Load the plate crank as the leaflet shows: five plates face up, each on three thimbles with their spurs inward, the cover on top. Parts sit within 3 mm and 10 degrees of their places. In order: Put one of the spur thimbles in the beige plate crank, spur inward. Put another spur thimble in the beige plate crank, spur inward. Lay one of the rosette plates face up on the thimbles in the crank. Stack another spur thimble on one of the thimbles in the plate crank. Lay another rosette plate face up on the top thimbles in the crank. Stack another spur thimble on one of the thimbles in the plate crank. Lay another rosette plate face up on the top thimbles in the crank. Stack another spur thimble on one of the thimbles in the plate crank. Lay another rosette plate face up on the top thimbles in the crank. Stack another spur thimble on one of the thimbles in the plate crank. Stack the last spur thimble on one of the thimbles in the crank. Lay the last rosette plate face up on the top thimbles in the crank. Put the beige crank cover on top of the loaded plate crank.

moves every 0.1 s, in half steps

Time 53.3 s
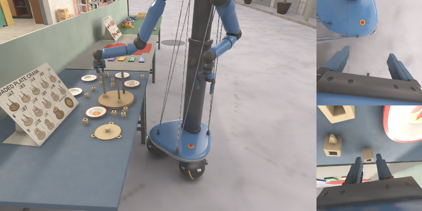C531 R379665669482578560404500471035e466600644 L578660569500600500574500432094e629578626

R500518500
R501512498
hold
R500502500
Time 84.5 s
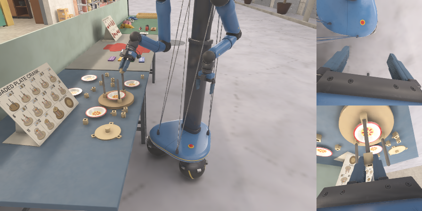C531 R442627570465578447583500445022e512607658 L578659569500600500574500432094e629578626

R498560499
R498578499
R498588499
R500586497
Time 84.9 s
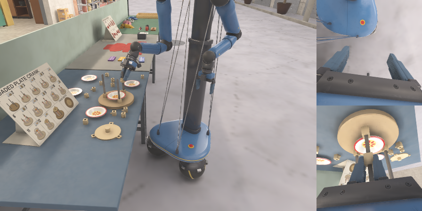C531 R442644570465577447583500445022e515607661 L578659569500600500574500432094e629578626

R500572497
R498554499
R498538499
R498526499500502500515
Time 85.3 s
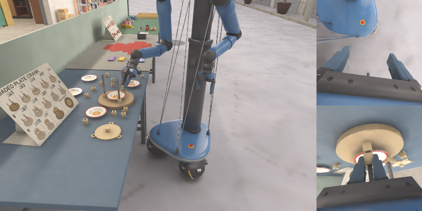C531 R442655570465578447583500444022e515606661 L578659569500600500574500432094e629578626

R500512497500502500509
R500502497500500500500
hold
hold
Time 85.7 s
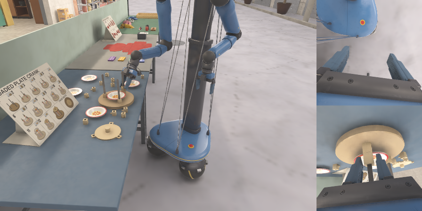C531 R442656570465577448583500444030e515606661 L578659569500600500574500432094e629578626

hold
hold
hold
hold
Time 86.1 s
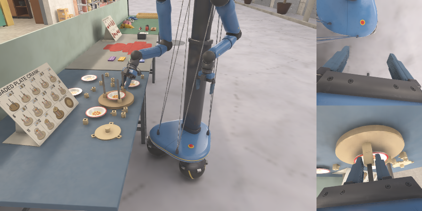C531 R442656570465577448583500444031e515606661 L578659569500600500574500432094e629578626

R505486509
R513466519
R518438531500502497500
R518420541498506493504
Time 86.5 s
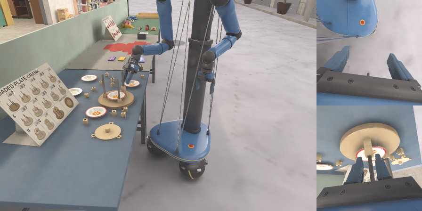C531 R445646575465578448582499443031e518605664 L578659569500600500574500432094e629578626

R502432551493522474500
R483456558490540453500
R467478556488548443500
R458496554489552441500
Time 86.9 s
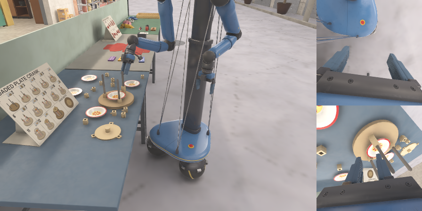C531 R441637587478584450557469424035e521606660 L578659569500600500574500432094e629578626

R448512550490554443500
R441522550492554444500
R436530549495554444500
R436536546499554442500
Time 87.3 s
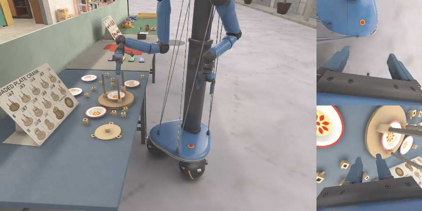C531 R428643598495587450504451413035e509608650 L578659569500600500574500432094e629578626

R444538539504550441500
R456536534509546440500
R470532530513544438500
R478530526518542437500
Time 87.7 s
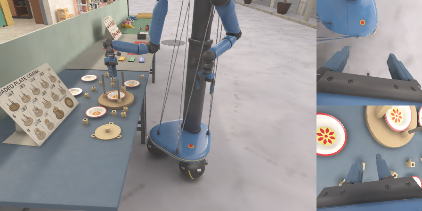C531 R420651605520587454453467418035e489607646 L578659569500600500574500432094e629578626

R482532524522536443500
R485536521522532448500
R490538515518522463500
R495536509509512479500
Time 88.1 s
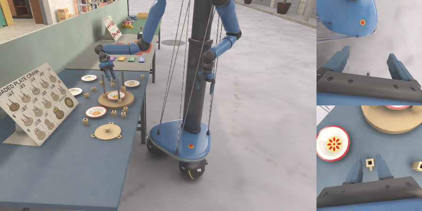C531 R417659609540582460431498427035e473602644 L578659569500600500574500432094e629578626

R499522504
hold
R500498500502500501500
hold
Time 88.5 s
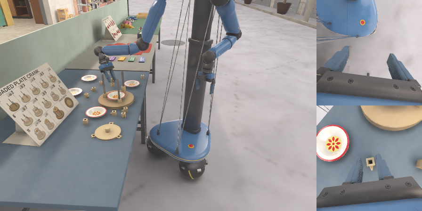C531 R417661609541582460430500428035e471602644 L578659569500600500574500432094e629578626

R500500500
R500504500
R500516500
R500528500
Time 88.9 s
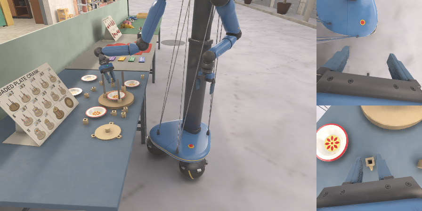C531 R417663609541582460430500428035e471602644 L578659569500600500574500432094e629578626

R500530500
R500528500
R500520500
R500512500
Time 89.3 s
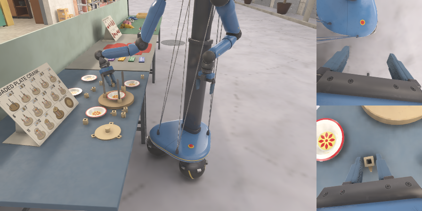C531 R417668609541582460430500428035e470601643 L578659569500600500574500432094e629578626

hold
hold
R500500500498498499481
hold
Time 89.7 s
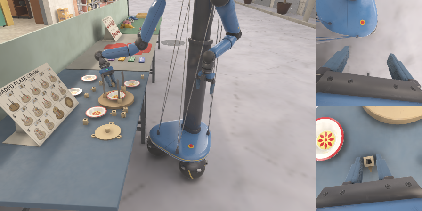C531 R417669609542582460431500428033e469601643 L578659569500600500574500432094e629578626

R498500499500500500500
R500500500
hold
hold
R500500500500500500493
R500500500500500500504
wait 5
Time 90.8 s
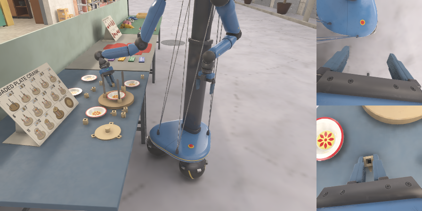C531 R417669609542582460431500428022e469601643 L578659569500600500574500432094e629578626

R500480500
R500458497
R498434483498504506500
R501418462495508512500
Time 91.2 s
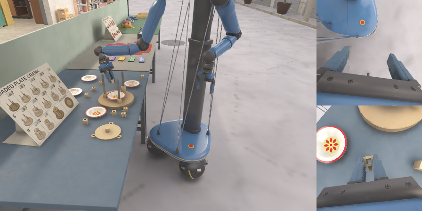C531 R416658607538583459429497429022e472602643 L578659569500600500574500432094e629578626

R503422427491514521500
R503432396485520527500
R511434384485522524500
R518430388487520515500
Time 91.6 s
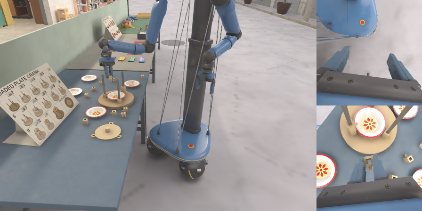C531 R418643585517584448422479441022e482605642 L578659569500600500574500432094e629578626

R527424395493514502500
R534416403496510492500
R540412411500506484500
R547414415504504480500
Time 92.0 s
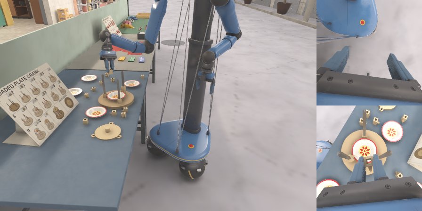C531 R426625565518582446417484447022e481604636 L578659569500600500574500432094e629578626

R551420410508506478500
R552432406507508480500
R554462404506510484500
R548492410503514490500
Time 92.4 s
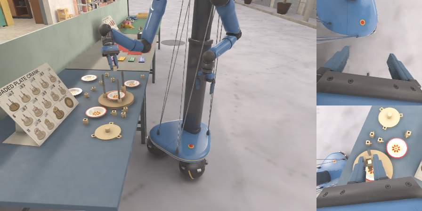C531 R438613544526582450412498452022e476600624 L578659569500600500574500432094e629578626

R533518439501512493500
R516530472
R505524494
R500508500
